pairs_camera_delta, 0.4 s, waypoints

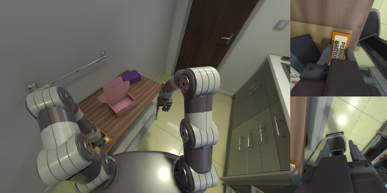R 130 97 737, 0 66 75, 100 1 0, 64. L -298 330 686, 0 67 74, 80 44 -40, 47. Base. Head 0 48. Camera 754, 0 -67 -74

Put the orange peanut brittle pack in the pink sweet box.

R: position x=+0 y=+0 z=+0 | L: position x=+1 y=-49 z=-45 rotation rx=+0.0 ry=+0.0 rz=+0.0 grip=-3 | base forward=+0 left=+0 turn_left=+0.0
